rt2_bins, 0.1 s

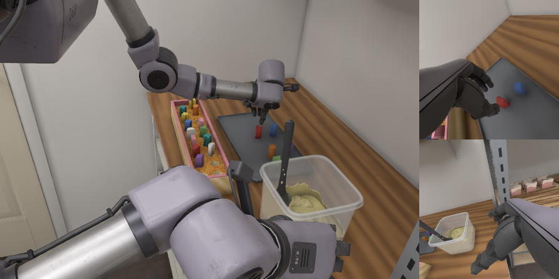R 393 -232 297, 4 73 -68, 99 -12 -7, 96, tips 15 -12 123, 26 105 124, 5 106 125, -16 106 122, -40 102 103. L 467 448 89, 0 0 -100, 11 -99 0, 37, tips 15 -21 125, 23 -73 126, 5 -73 126, -11 -40 66, -27 -38 59. Base. Camera 255 -588 698, 4 83 -56, 100 -3 3

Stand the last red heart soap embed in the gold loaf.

0 128 128 128 128 128 128 0 128 128 128 128 128 128 128 128 128 128 128 128 128 128 128 128 128 125 128 128 128 158 128 128 128 128 128 128 128 128 128 128 128 128 128 128 128 128 128 128
